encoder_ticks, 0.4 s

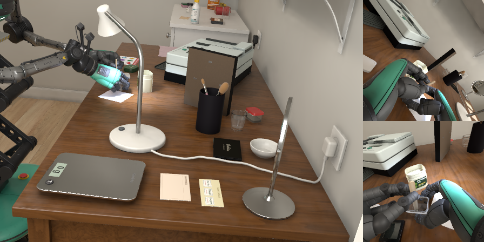R joints 31 27 -56 105 -1 -48 101, 509 46 19, 21 68 -71, 96 -28 1, 32, tips 15 21 124, 24 67 125, 7 68 125, -10 43 56, -22 42 51. L joints -4 27 -26 116 -36 -16 141, 492 57 90, 52 -84 -12, -85 -53 4, 0, tips 14 -41 124, 23 -52 125, 6 -54 125, -11 -43 56, -22 -42 51. Torso joints 220. Base. Camera 737 -1382 529, 1 91 -41, 100 3 9
2399,2357,1410,3248,2036,1502,3196,32,15,21,124,24,67,125,7,68,125,-10,43,56,-22,42,51,2004,2352,1752,3372,1643,1870,3654,0,14,-41,124,23,-52,125,6,-54,125,-11,-43,56,-22,-42,51,220,0,0,2048

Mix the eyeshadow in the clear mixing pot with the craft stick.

2399,2357,1410,3248,2036,1503,3196,17,16,42,119,23,58,123,6,59,121,-10,42,56,-21,42,51,2006,2318,1761,3349,1624,1898,3652,0,16,-58,117,21,-46,122,5,-45,120,-11,-43,56,-22,-42,51,220,0,0,2048
